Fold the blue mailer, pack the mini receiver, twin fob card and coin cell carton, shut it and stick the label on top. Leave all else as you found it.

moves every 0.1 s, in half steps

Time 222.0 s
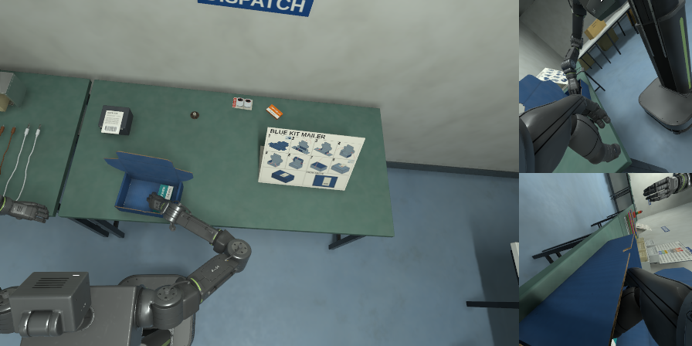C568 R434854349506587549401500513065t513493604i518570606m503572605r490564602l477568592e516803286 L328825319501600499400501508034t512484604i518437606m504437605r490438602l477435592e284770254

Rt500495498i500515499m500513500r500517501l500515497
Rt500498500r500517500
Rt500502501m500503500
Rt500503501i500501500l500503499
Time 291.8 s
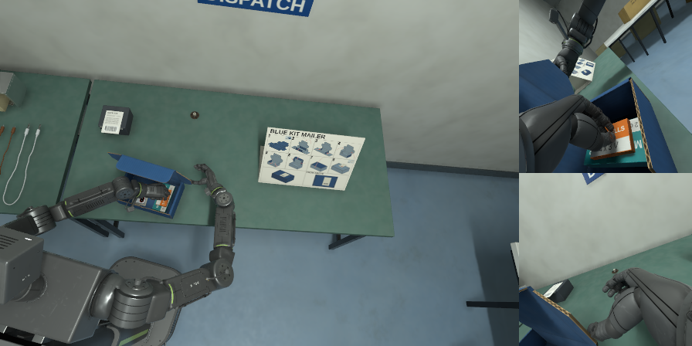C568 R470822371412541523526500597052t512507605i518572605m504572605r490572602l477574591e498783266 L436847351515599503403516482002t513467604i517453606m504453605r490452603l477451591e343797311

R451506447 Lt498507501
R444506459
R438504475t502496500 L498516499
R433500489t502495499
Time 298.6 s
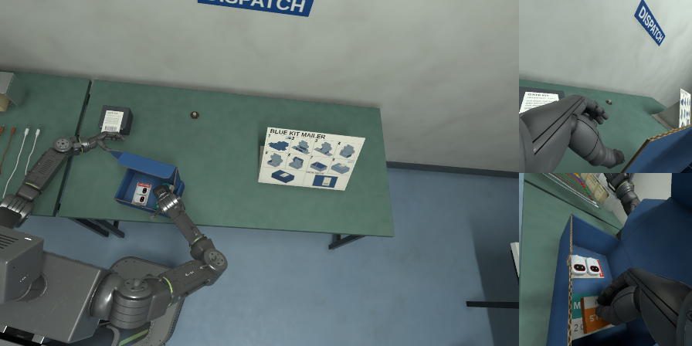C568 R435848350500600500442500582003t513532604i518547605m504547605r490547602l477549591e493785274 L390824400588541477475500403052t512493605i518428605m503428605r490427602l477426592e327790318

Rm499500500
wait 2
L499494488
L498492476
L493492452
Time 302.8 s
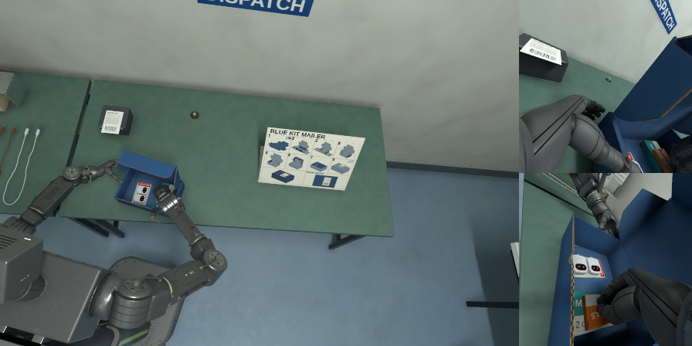C568 R435848350500600500442499582000t513536603i517545604m504545604r490547602l477549591e493785274 L395843377591534476479487403081t524513602i518411604m503410606r490410602l476412586e327799300

Lt488496501
Rt501504499 Lt484495501
Rt500502499i500499500m500501500 Lt482495501
R499496498t500499500i500501500 Lt480495501
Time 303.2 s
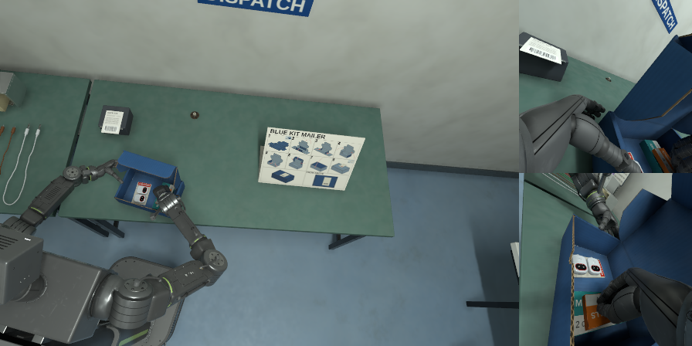C568 R435848350499600500442499582000t513536603i517545604m504545604r490547602l477549591e493785274 L396843377591534475479487403081t524513602i518411604m503410606r490410602l476412586e327799300

R499474498m500502501 Lt478494501
R489450499t500496501i500504501m500504501r500503501l499502501 Lt475493500
R472432497t500486502i500512502m499513502r499510501l499509502 L501506496t474491500
R456428497t500475502i500521501m500518501r500520501l499520501 Lt472489500
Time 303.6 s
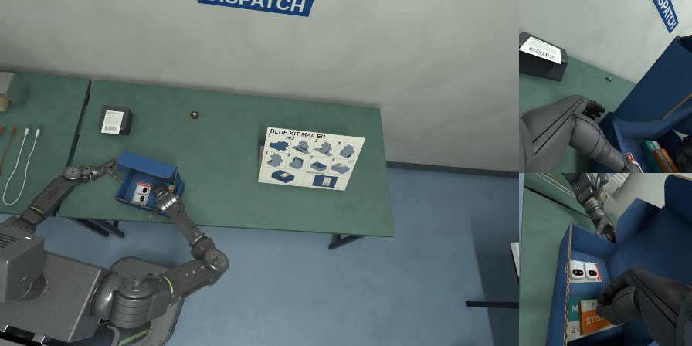C568 R434842350500600500442500582006t513532604i518550605m504550605r490550603l476552593e494784275 L396843377591533475479486403081t523515602i518411604m503410606r490410602l476412586e327799300

R448430497t500474500i500523500m500520500r500522500l501523499 Lt472489500
R445428496505504503500m500514499l499516499 Lt473488500
R448424493517510508500t500491499m500510499r500509499l501507499
R454420490528516513500l501502499e496514476 Lt473488500
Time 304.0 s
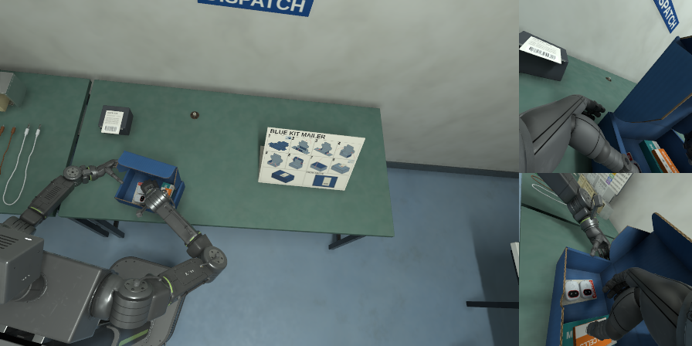C568 R426832350499600502443498582050t513508604i518571606m503569605r490571603l476574592e492785276 L396843377591533475479485403081t522514602i518411604m503410606r490410602l476412586e327799300

R457416487535518515500e495520464 Lt473487500
R463412485538520517500
R467412484538520519500 Lt473486500
R474410486538520519500l499503499
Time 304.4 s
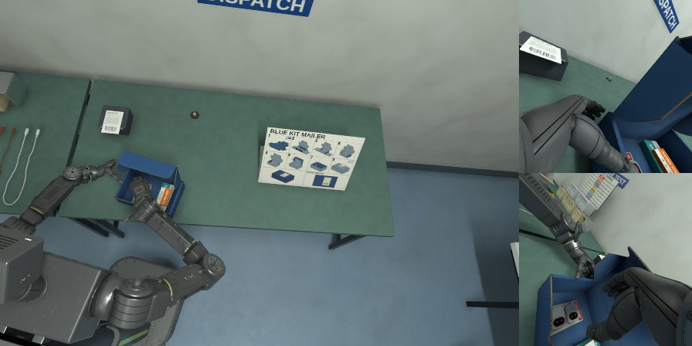C568 R419818348492598521452478585055t513506604i518573605m503573605r489574602l478572592e491788270 L396843377591533475479485403081t522513602i518411604m503410606r490410602l476412586e327799300

R482408494538520519500 Lt473486500
R491406505538522517500
R501406512538522517500 Lt474486500
R510408520538522517500
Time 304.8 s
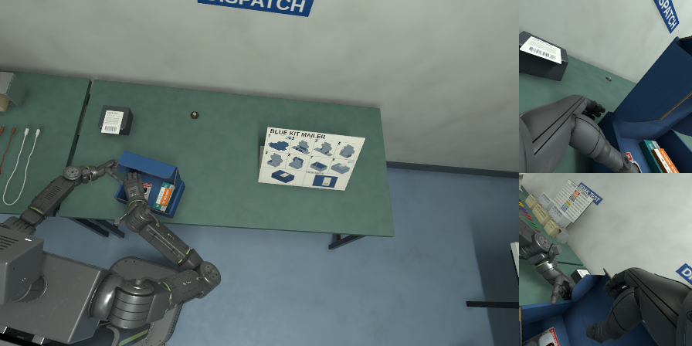C568 R416801348486589544467454583055t513506604i518573605m503573605r489574602l478572592e487792265 L396843377591533475479485403081t521513603i518411604m503410606r490410602l476412586e327799300

R514410523540520518500 Lt474485501
R519416534529522517500e478514502
R524424552510524516500
R527436569494524516500
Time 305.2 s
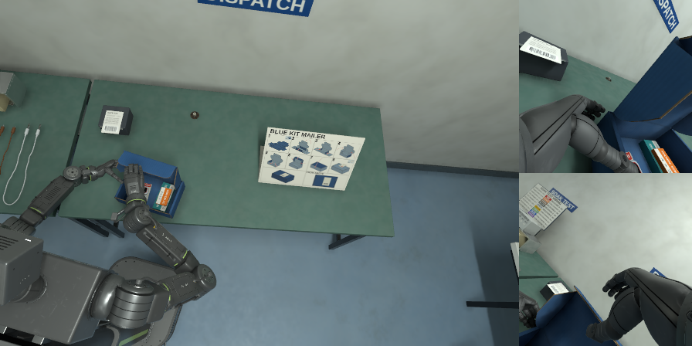C568 R419788353484579559480439577055t513506604i518573605m503573605r489574602l478572592e483795264 L396843377591533475479485403081t521512603i518411604m503410606r490410602l476412586e327799300

R529450585483524515500 Lt473486500
R531468593479524516500 Lt472485500
R533486599477526516500
R532512589477526516500 Lt471484499
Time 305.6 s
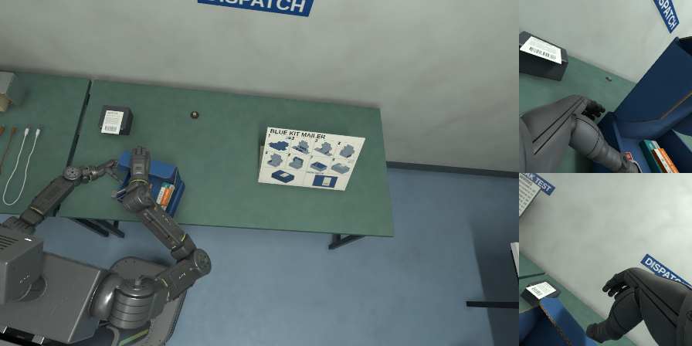C568 R424781368484583553499446584055t513506604i518573605m503573605r489574602l478572592e478793278 L396843377591533475479485403081t521512603i518411604m503410606r490410602l476412586e327799300

R527542571477526516500 Lt470484499
R521552548483522513500
R513540526 L499510498506500500500t471484499
R505522511
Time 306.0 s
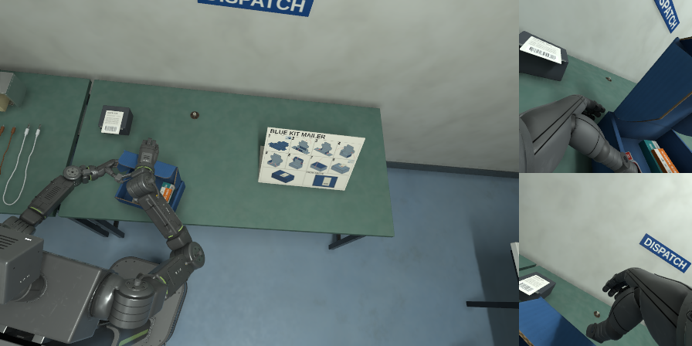C568 R428786377484587547512455588055t513506604i518573605m503573605r489574602l478572592e473793282 L396842377591533475479485403081t521511603i518411604m503410606r490410602l476412586e327799300

R501508504498502501500 Lt470485498
hold
hold
hold
R500510492496500499500e507498496
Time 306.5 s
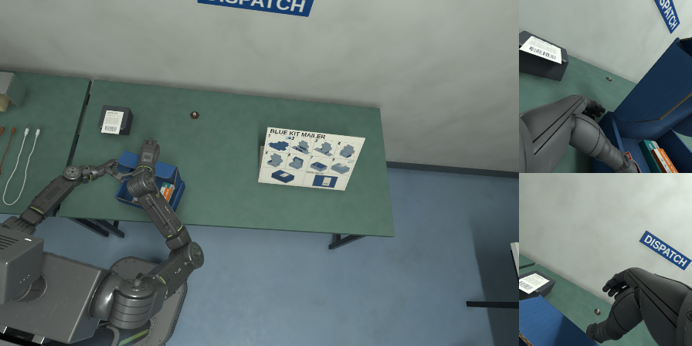C568 R428788378484588546514456589055t513506604i518573605m503573605r489574602l478572592e472793282 L396842377591533475479485403081t521511603i518411604m503410606r490410602l476412586e327799301

R499518482492500500500e508502492 L499510496
R494524469490500501500e508506483 Lt471486499
R489526459488498501500
R486528454488498501500 Lt472487499
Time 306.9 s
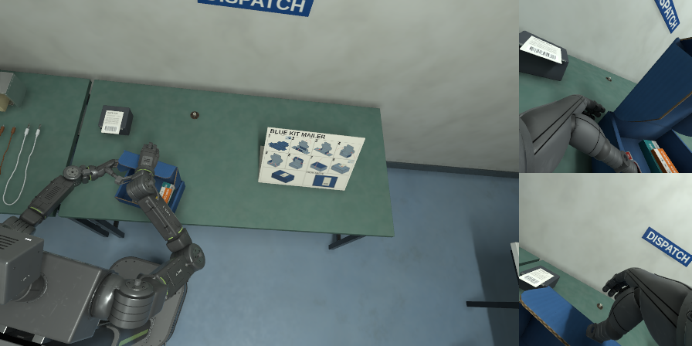C568 R427791375484589542514460590055t513506604i518573605m503573605r489574602l478572592e474794280 L396842377591533475479485403081t521510603i518411604m503410606r490410602l476412586e327799300

R485530452488498501500 Lt473488499
R486534456488498501500
R487538460488498501500
R489540468490498501500
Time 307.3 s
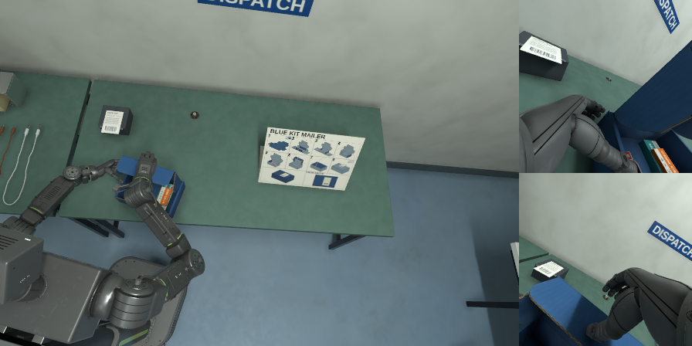C568 R425796367483592536513466593054t512506604i518573605m503573605r489574602l478572592e474796276 L396842377591533475479485403081t521510603i518411604m503410606r490410602l476412586e327799300

R491544473492498500500t500501500r500498500l499501499 Lt472489499
R494544479494498500500t500505500i500498500m500499500
R496544485t500510500i500495500m500497500r500496500l499499499 Lt472489498
R499540490t501516499i500491500m500495500l499500499 Lt471489498
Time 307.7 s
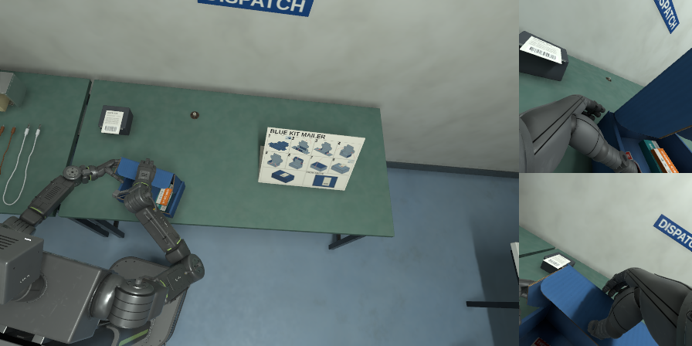C568 R424803362482593532512470595048t513511604i518571605m503573605r489572602l478570593e473797272 L396842377591533475479485403081t521510603i518411604m503410606r490410602l476412586e327799300

R500542494t501515498i500492499m500494500r500494500l499497499
R502552493496504499500t500504499i500497500m500496501r500499500 Lt471490497
R504564491493508496500t499496500i499500500m499499501 Lt472492497
R502576483496512493500t499493501i499501501m499499502r499500500l500501499 Lt470493496
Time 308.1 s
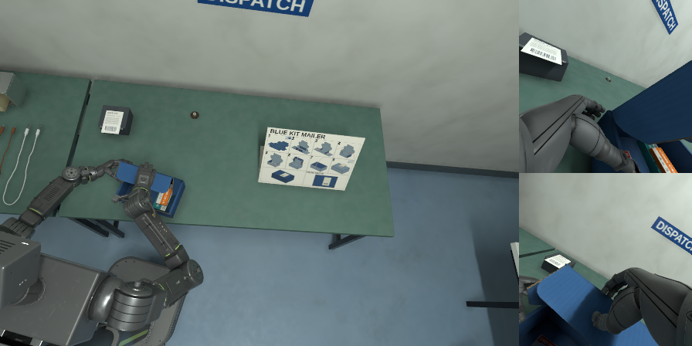C568 R423805360483592535513467594033t514522603i519566605m505569603r490569602l477566592e473798268 L395842376591533475479486403081t520507605i518411604m503410606r490410602l476412586e327799301

R500582477501516489500t499493501m499498502r500498500 Lt470495495
R497594474502518485500t499493501i498500502m499496501r500497500l500501500e471524444 Lt471497495
R494606470501518481500i498496502l500501500e466522441 Lt471498495
R506504515496498501500t500504500i497492501m499494500r500499500e503498503 L505506509498500501500t471499495
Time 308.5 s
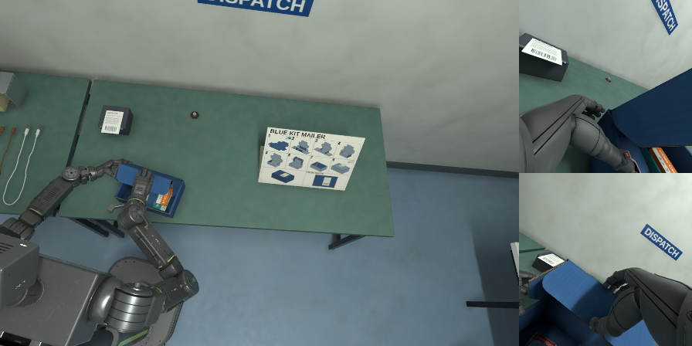C568 R422809354493588547517455587057t513514604i522581604m505586604r490584601l477568592e470802259 L395842376591533476479486403081t519506605i518411604m503410606r490410602l476412586e328799301

Rt501509499i496484501r500496501 Lt472499495
Lt473500495
Rt500510498m499491501r500496501 L499508504t477499496
Rt500513498i498487500
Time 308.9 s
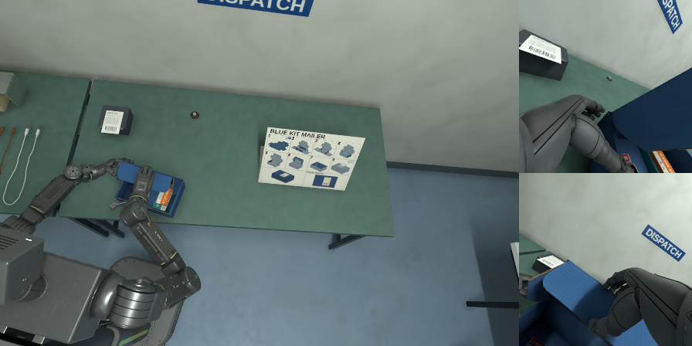C568 R423807357489589545515457589054t513512605i520577605m504580604r490581601l477568592e471801262 L396842377591532475480483404081t516513603i518411604m503410606r490410602l476412586e327799301

Rt500514498i498486500m499492501 L495506497t478495498
Rt500516498r500497501 Lt479495498
Rt501517497i498486500m499492500r500497501
Rt501518497i498486500m499492500r500497501
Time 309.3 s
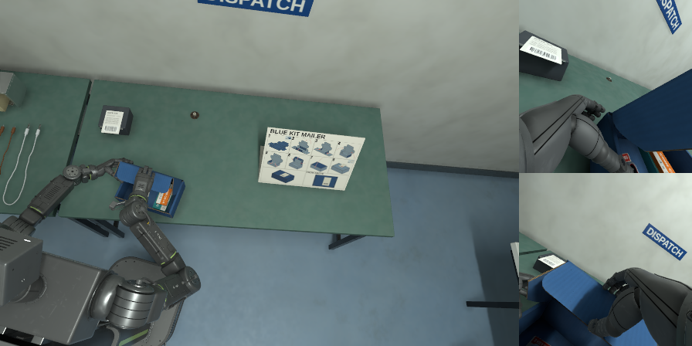C568 R423807357489589544516458590054t513512605i519576605m504579605r490580602l477568592e471801262 L396841377591532475480483403081t516511603i518411604m503410606r490410602l476412586e327799301

R502496508t500515498i498487500r500496501l500501500
R501476512t500506499i498492500r500495500l500502500 Lt480495498
R503448518495500503500t500497500i498496501m499494501r500494500l500506500 L501512502509504502500
R503426520t500495499i499499500l500504500 L503514503515506502500
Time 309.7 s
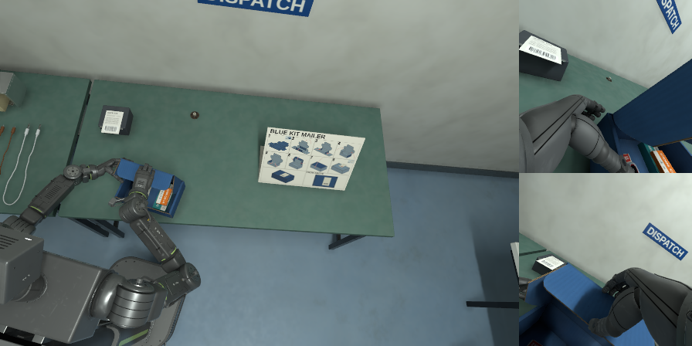C568 R423804358488590542516460590048t513513605i518570605m503576605r490576602l477571592e471800265 L396842377591532475480484404081t517513603i518411604m503410606r490410602l476412586e327799301

R505416528497496505500t500492500m500497500 L502514501515506502500t480493499
R510420539497496505500t500494500l500501500 L502512499t480491500
R515440558497496505500t500498500 Lt480490501
R522464575497496505500e509470566
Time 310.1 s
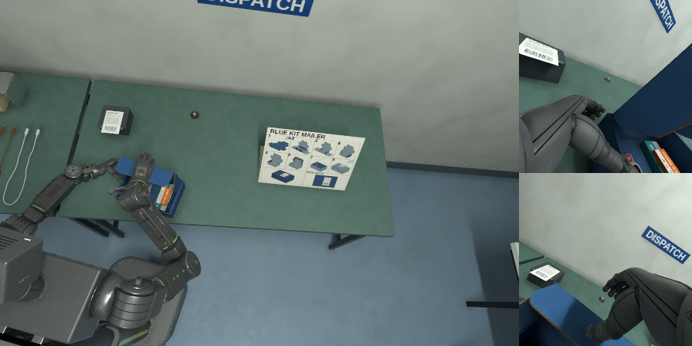C568 R425790366485590540515462591055t513505604i518573605m503573605r490574602l477575592e470797275 L396843378590534474477487403081t521515602i518411604m503410606r490410602l476412586e329798302

R519484565 Lt479489501
R513492542 Lt478488502
Lt478486502
Lt477485502
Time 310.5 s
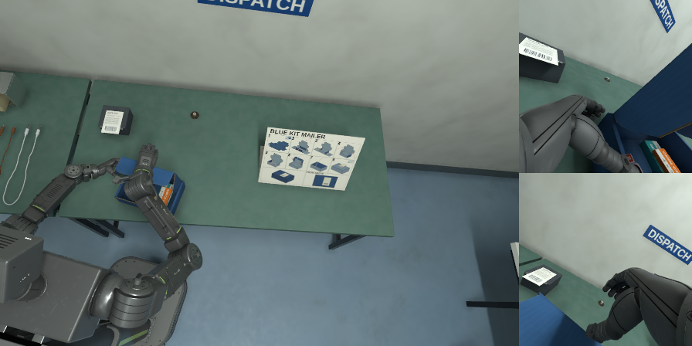C568 R427789373483591539515463592055t513506604i518573605m503573605r490574602l477575592e471794281 L397843378590534474477487403081t522515602i518411604m503410606r490410602l476412586e329799302

L499506498506500500500t477485502
Lt476484502
R499508498500498500500m500501500l500501500 Lt476484502
R497530490498496501500 Lt475483502
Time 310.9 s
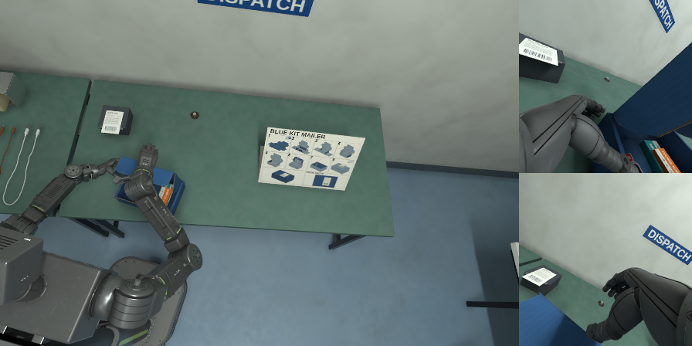C568 R427789373483590539515463592055t513506604i518573605m503573605r490574602l477575592e471794281 L396843378590534474477488404081t522514602i518411604m503410606r490410602l476412586e329799302

R495550483496496499500 Lt475482502
R495556481489496499500 Lt473482501
R496550485487496499500 Lt472481501
R497542490488496501500
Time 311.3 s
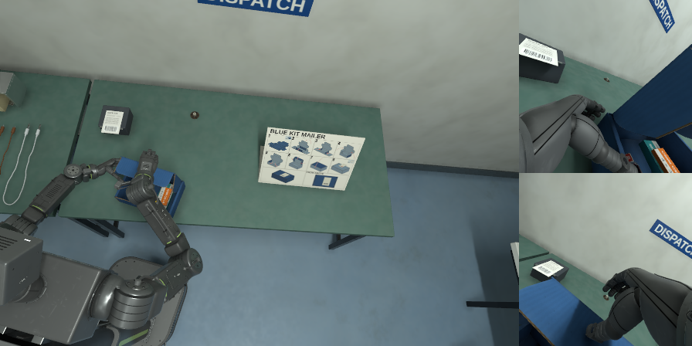C568 R426797370483592535512467593055t513506604i518573605m503573605r490574602l477575592e472795277 L396842378590534474477488404081t521513602i518411604m503410606r490410602l476412586e329798302

R498538494490498501500t500501500i500499500m500499500r499499500 L502510499t472480500
R499538498
R499536498t499503500i500497500m500497500r500497500l500497500 Lt472480500
R500534500t499506500m500499500l500497500 Lt471479500
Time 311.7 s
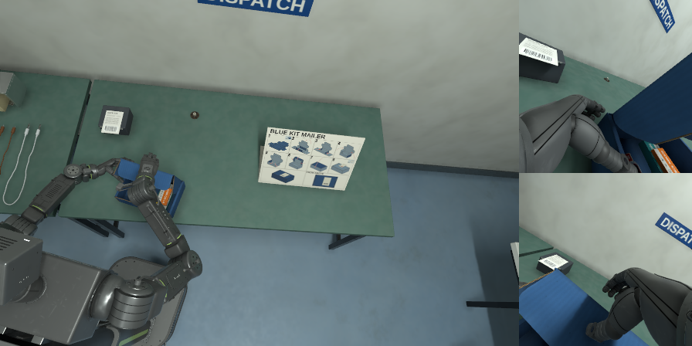C568 R426803368482593531512471595052t513507604i517571605m503572605r489572602l477573592e472796276 L396842378590534474477487404081t520513603i518411604m503410606r490410602l476412586e328798302

R501534496t500511500i500495500m500498500r500496500l500496500 Lt473479500
R501534489t501518498i500491499m500495499l499499499
R501532481r500497500l499500499
R500528475500502500500t499495500i500501500m500497500l499502499 Lt471478500
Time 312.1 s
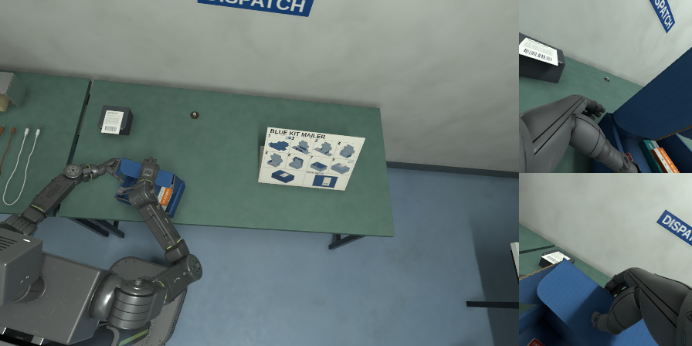C568 R425808366482593531512471595031t514522603i517564605m503567604r489569602l478567594e472797272 L396842378590534474477487404081t521512603i518411604m503410606r490410602l476412586e328798302

R497526472500504500500t498489501i500503501r500498500l499502498
R495524472499506498500t497487502m500500501 Lt472478500
R494520477499506496500t498492501
R496516485
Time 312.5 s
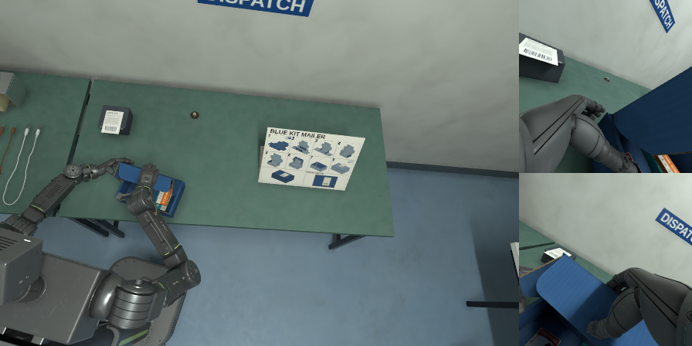C568 R425811362483594531514471595046t513509605i518568606m503567605r489567602l477569592e471799267 L396842378590534474477487404081t521512603i518411604m503410606r490410602l476412586e328798302

Rt499502500r500497500l500498500
Rt500511499i500497500m500498500r500495500l500495500 Lt472478500
Rt501512499
Rt500510499r500499500
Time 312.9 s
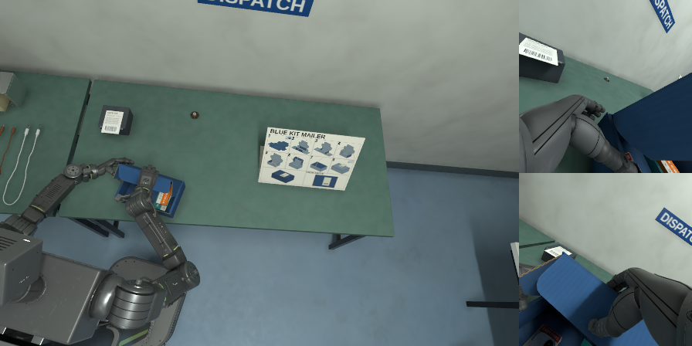C568 R424811361485594531514471595042t513513605i518568606m503567605r489564602l477565592e470800266 L396842378590534474477487404081t521512603i518411604m503410606r490410602l476412586e328798302

Ri500495499m500497499r500498500l500498500
Rt500507499r500499500l500498500
R500504500
R498510494503504497500t499504500m500498500e499502490 Lt472477500
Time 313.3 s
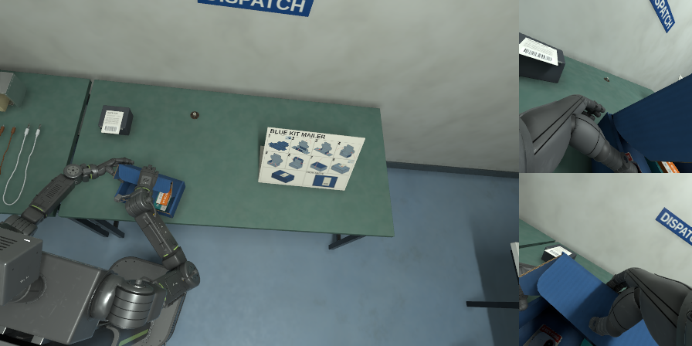C568 R424812360485594531514471595039t513515604i518566605m503566605r489564602l477563592e470800266 L396842378590534474477487404081t521512603i518411604m503410606r490410602l476412586e328798302

R494518485505506497500t500502500i500498500m500499500
R492526477509508494500t500501500i500499500m500499500
R490536472508508492500t500499500i500501500m500501500r500501500l500501500
R488550464511512489500t500498500i500498500m500499500r500499500
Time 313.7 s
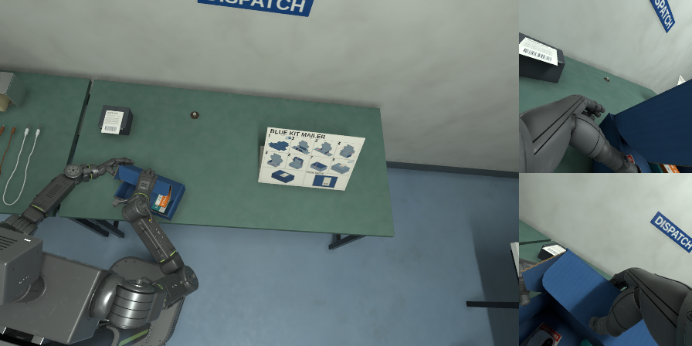C568 R424814358489593535517467593042t514515604i518570605m503569605r489567602l477564592e469801262 L397842378590534474477487404081t521512603i518411604m503410606r490410602l476412586e329798302

R485556460515512486500
R485562460516512483500t499502500i500497500m500499500r500499500l500502500
R484566463516510483500t499509499i500492500m501496499 Lt472478500
R484574465516506483500t500517497i500487500m501494499r501498499
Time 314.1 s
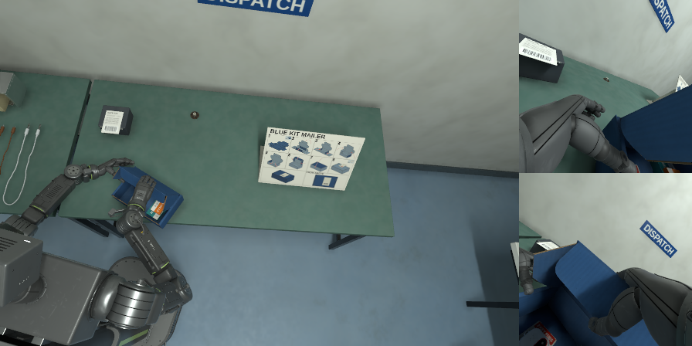C568 R423819352501588547520454587048t514515604i517579603m503571605r489568602l476569591e464803254 L397842377590534474477487404081t520510604i518411604m503410606r490410602l476412586e329798302

R499502504498500501500t500521496i500482501m501492499r501497499l500498500e501500502 L499502504500500500500t473479500
R499500511495498503500t499516497i500481502m500493500 Lt475480500
Rt499503499i501486502m500496500r500499500 Lt474481499
R499502513 Lt475481499
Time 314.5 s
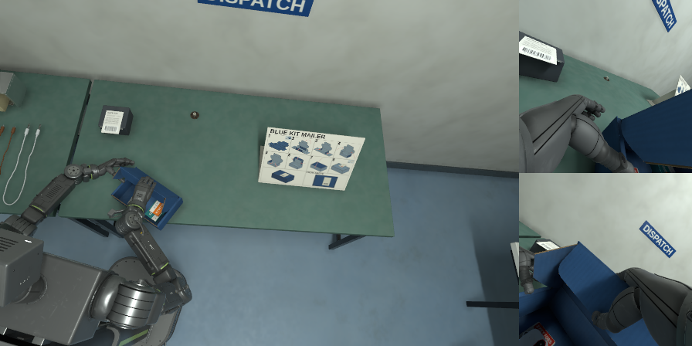C568 R423818352500589545520455587036t514523604i517573604m503569605r490566602l477566591e464804253 L397842377590533473477485404081t518509604i518411604m503410606r490410602l476412586e328798302

Rt499505499r500499500 Lt475481499
Rt500507499 Lt475482499
R496486507502498499500t500504499i500498500
R492458510504496501500t500501500i500501500m500500501
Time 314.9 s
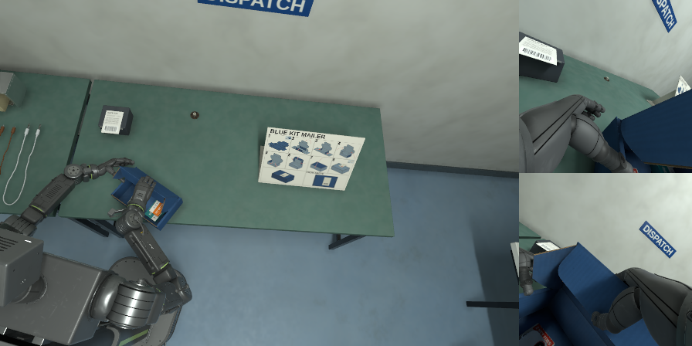C568 R423817353499589546520455587035t514522604i517571605m503567605r490565602l477566591e464804254 L397841377590533473477485404081t516509604i518411604m503410606r490410602l476412586e328798302

R492434510507494502500t500499500m500501500r500502500l500501500 Lt476483499
R494424508509494502500t500501500m500501500r500501500l500499500e512492524 Lt476483499
R497420505509494502500t500501500r500501500l500501500 Lt476483499
R499418504507494502500t499500500i500499500m500501500r500501500l500501500 Lt476484499
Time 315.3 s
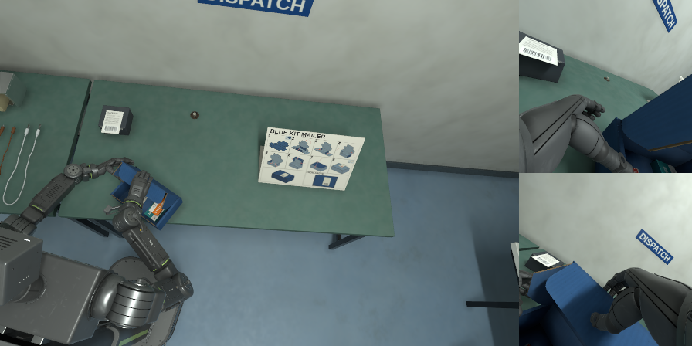C568 R422805354497587550518452586038t515520604i517573605m503569605r490566602l477566591e465803257 L397841378590533473477485404081t516509604i518411604m503410606r490410602l476412586e328798302

R495416491509492502500i500501500r500502500l500502500
R487418468512492499500i500500499
R474438441518490497500t499494500i500498500m500499500l500504500 Lt476485499
R464466419518490497500t499495501i500497501r500499500l500498500 Lt476486499
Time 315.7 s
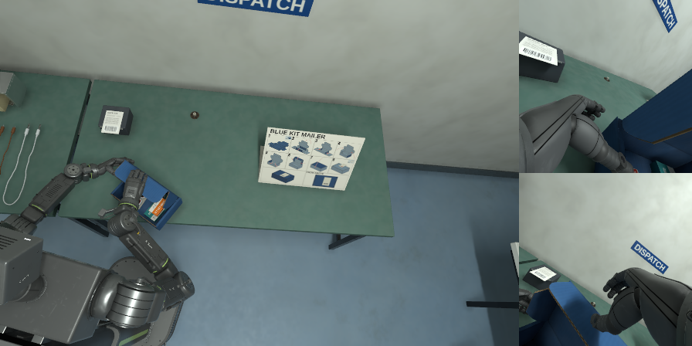C568 R420793350495584554514447583040t514519604i517573604m503570605r490568602l476568591e466802257 L397841378590533473477485404081t517509604i518411604m503410606r490410602l476412586e328798302

R464502402507492496500t499496500i500493501m500495500r500496500e504504422
R472530394488492495500t499499500m500495500e489504406 Lt476486498
R488562400471494493500i500495500m500495500e471502392 Lt476487498
R500586415463494491500t500501500i501500500m500499500e474498395 Lt475487498
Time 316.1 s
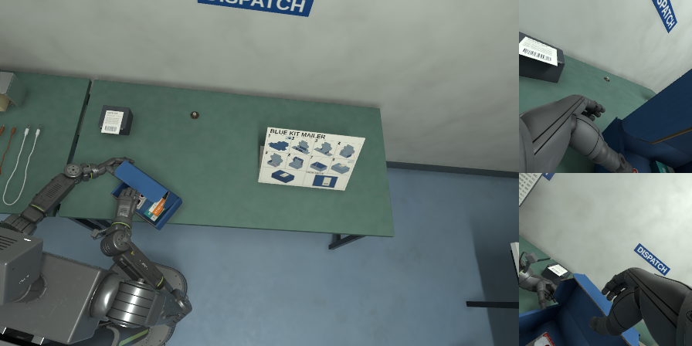C568 R415796334495585553509448585038t513515604i517566605m503564605r490564602l476566591e465803243 L397841378590533473477485404081t516509604i518411604m503410606r490410602l476412586e328798303

R513610441458494490500t500507499i500497500m500499499e495492427 Lt475487498
R524624467458494490500t500500501i500497500m500499500e517490464
R532632489458496490500t500498500m500499500e529492492 Lt476488498
R537634500458496490500e530494511 Lt476489498
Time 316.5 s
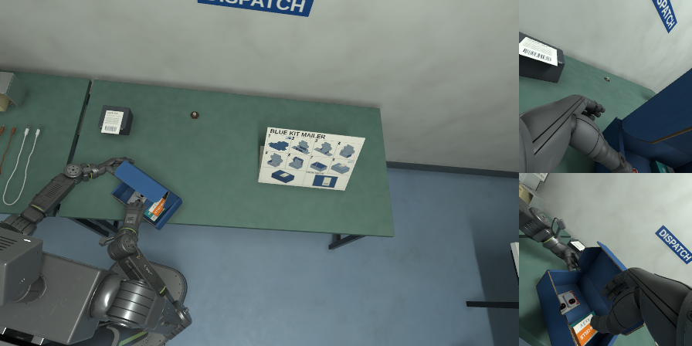C568 R419817325498596529503471596035t513516605i517563605m503563605r490564602l476566591e465802234 L397841378590533473477485404081t516509604i518411604m503410606r490410602l476412586e328798303

R530606504467498492500e523496515 Lt476489498
R519564503e513498511 Lt476490498
hold
hold
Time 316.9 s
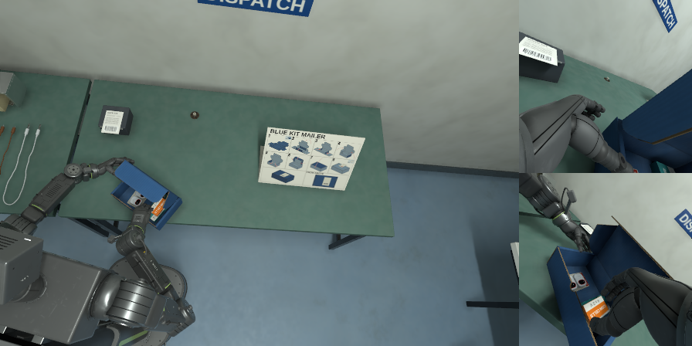C568 R423828325501598518502481598036t513515604i517563605m503563605r490564602l476566591e468801236 L397841378590533473477485404081t516510604i518411604m503410606r490410602l476412586e328798303

Lt476490498
hold
hold
Lt475490498
Lt475490497
R499502502
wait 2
L498510499t476490498
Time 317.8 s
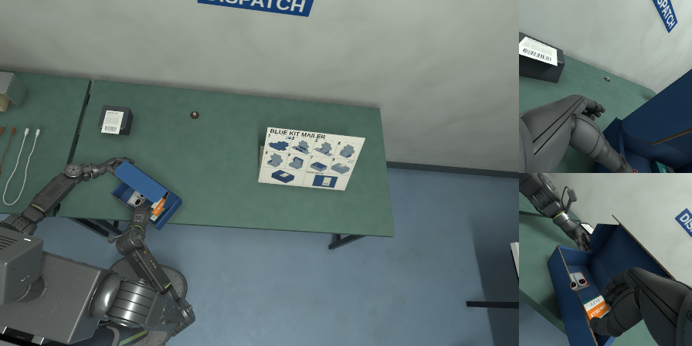C568 R423828326501598518502482598036t513515604i517563605m503563605r490564602l476566591e468802236 L397841378590533473477485404081t516510603i518411604m503410606r490410602l476412586e328798303

Lt477491498
hold
R499508502 Lt478491498
R499534502
R497560505498500501500 Lt479491499
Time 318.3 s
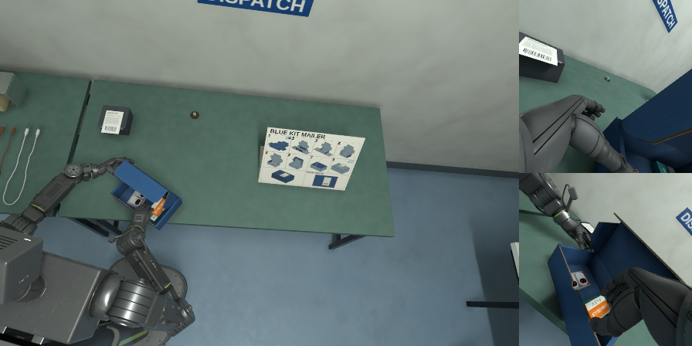C568 R422830326501598518502482598036t513515604i517563605m503563605r490564602l476566591e468802236 L397841378590533473477485404081t517510603i518411604m503410606r490410602l476412586e328798303

R498580507
R501578510 Lt480492499
R508556516 Lt480492499
R519530524500498500500
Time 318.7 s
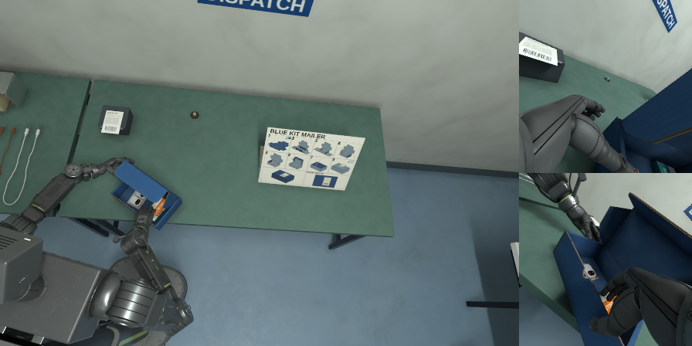C568 R423842328501598517502483598036t513515604i517563605m503563605r490564602l476566591e467802236 L397842378590533473477486404081t517510603i518411604m503410606r490410602l476412586e328798303

R529510530500494500500 Lt480492499
R536502534501488502500
R540500535500486500500t499501500 Lt481492499
R541500537500484500500t499502500
